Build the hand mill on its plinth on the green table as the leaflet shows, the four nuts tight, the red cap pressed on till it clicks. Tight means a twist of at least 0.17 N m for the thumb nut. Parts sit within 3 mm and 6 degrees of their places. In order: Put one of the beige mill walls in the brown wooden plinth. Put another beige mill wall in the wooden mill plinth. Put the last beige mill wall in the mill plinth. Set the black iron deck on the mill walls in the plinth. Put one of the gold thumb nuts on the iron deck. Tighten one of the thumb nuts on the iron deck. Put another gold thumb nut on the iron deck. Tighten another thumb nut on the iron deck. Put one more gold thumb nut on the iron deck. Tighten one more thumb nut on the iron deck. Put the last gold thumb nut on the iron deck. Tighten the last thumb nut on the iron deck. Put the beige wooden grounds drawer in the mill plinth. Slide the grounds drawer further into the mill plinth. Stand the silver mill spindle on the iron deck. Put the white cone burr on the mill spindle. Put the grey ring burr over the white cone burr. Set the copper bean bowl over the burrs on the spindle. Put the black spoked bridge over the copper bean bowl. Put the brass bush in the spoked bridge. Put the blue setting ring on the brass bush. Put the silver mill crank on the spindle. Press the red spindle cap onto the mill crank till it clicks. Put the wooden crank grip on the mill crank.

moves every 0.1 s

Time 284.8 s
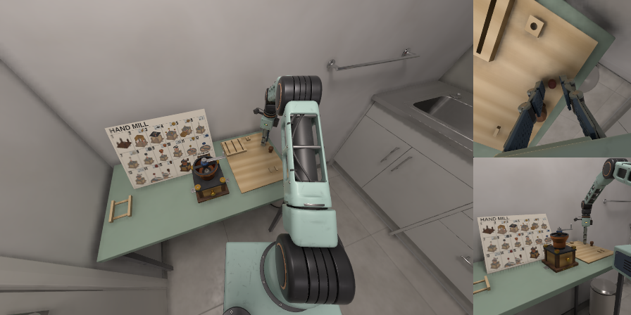C550 R541662413500600500544500590033e534550336

R500509499
hold
hold
R500500500500500500467
hold
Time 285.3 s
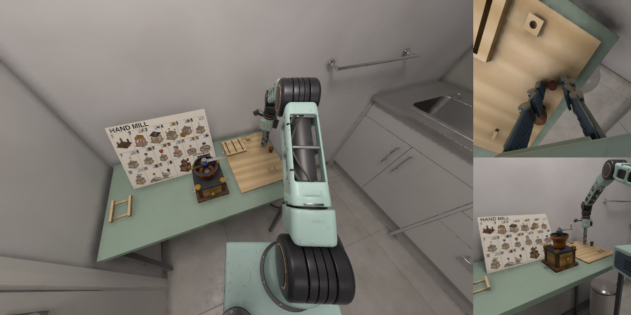C550 R541664413500600500544500590033e534552337

hold
hold
hold
hold
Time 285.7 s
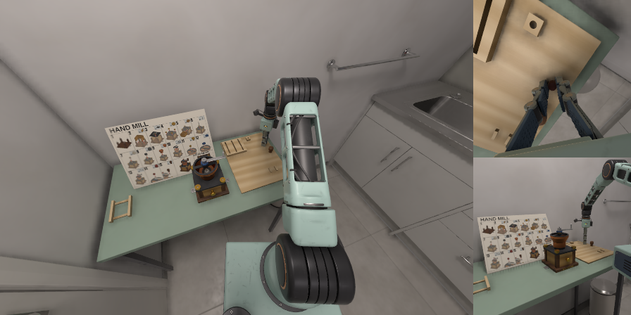C550 R541664413500600500544500590017e534552337

hold
hold
R500492500
R498482498
R491470491500499500500
